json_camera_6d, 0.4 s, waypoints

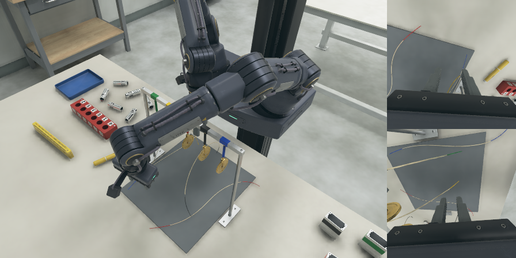R 20 4 893, 1 87 50, 69 -37 62, 20. L -155 149 819, -5 50 86, -87 -45 21, 42. Base. Camera 1654, 0 -70 -72
{"right": {"position": [0.020, 0.004, 0.893], "rotation": [-0.726, -0.336, 0.600, 0.688, -0.370, 0.625], "gripper": 0.020}, "left": {"position": [-0.155, 0.149, 0.819], "rotation": [-0.497, 0.735, -0.461, -0.866, -0.454, 0.210], "gripper": 0.042}, "base": [0.000, 0.000, 0.000]}

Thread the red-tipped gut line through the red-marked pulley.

{"right": {"position": [0.051, 0.037, 0.907], "rotation": [-0.175, -0.560, 0.810, 0.985, -0.098, 0.145], "gripper": 0.020}, "left": {"position": [-0.153, 0.137, 0.766], "rotation": [-0.433, 0.710, -0.555, -0.894, -0.419, 0.162], "gripper": 0.042}, "base": [0.000, 0.000, 0.000]}
